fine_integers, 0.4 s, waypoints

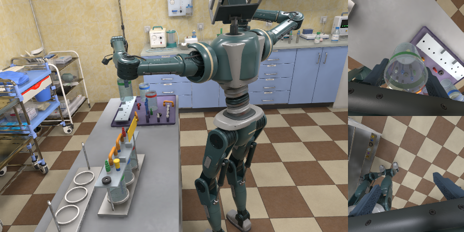R 281 -386 340, 0 0 -100, 0 -100 0, 110. L 396 421 277, 0 -1 -100, 97 -23 1, 72. Base. Camera -787 995 731, 71 -53 -46, -62 -78 -5
28080,-38581,33975,-31409,0,4,11000,39583,42085,27735,24566,19436,-30,7165,0,0,0

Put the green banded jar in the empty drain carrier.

28087,-38596,33978,-31413,-1,0,11000,32258,55319,28109,19820,24290,-65,6800,9,-1,-2
